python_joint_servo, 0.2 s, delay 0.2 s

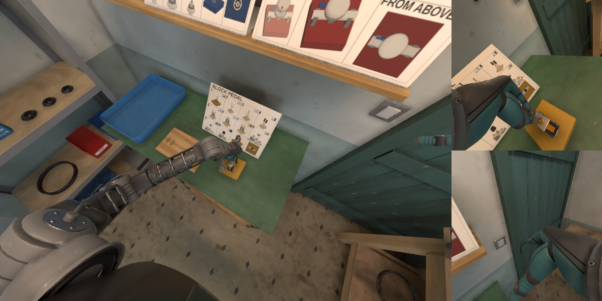R joints 113 61 -84 121 -115 98 -55, 539 -258 612, 49 29 -82, 50 -87 0, 96, tips 15 -12 123, 21 106 124, 4 106 125, -13 107 122. L joints 9 31 -30 111 25 -65 11, 492 151 147, 0 0 -100, -90 43 0, 3, tips 15 -34 124, 16 -59 124, 6 -44 70, -10 -40 62. Torso joints 523. Base. Head 31 64. Camera 213 32 846, 38 22 -90, 51 -86 0
right.servo_j([1.976, 1.062, -1.460, 2.105, -2.014, 1.716, -0.968])
right.gripper.move(0.096)
right.move_thumb(0.015, -0.012, 0.123)
right.move_index(0.021, 0.106, 0.124)
right.move_middle(0.004, 0.106, 0.125)
right.move_ring(-0.013, 0.107, 0.122)
left.servo_j([0.164, 0.544, -0.519, 1.933, 0.440, -1.134, 0.200])
left.gripper.move(0.003)
left.move_thumb(0.015, -0.034, 0.124)
left.move_index(0.016, -0.059, 0.124)
left.move_middle(0.006, -0.044, 0.070)
left.move_ring(-0.010, -0.040, 0.062)
torso.move(0.523)
base.move(0.000, 0.000, 0.000)
head.move(0.533, 1.115)

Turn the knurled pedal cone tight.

right.servo_j([1.976, 1.064, -1.461, 2.106, -2.015, 1.716, -0.968])
left.servo_j([0.342, 0.654, -0.613, 1.767, 1.033, -1.095, -0.521])
left.gripper.move(0.000)
left.move_thumb(0.016, -0.042, 0.121)
left.move_index(0.017, -0.052, 0.122)
left.move_middle(0.006, -0.043, 0.066)
left.move_ring(-0.010, -0.041, 0.058)
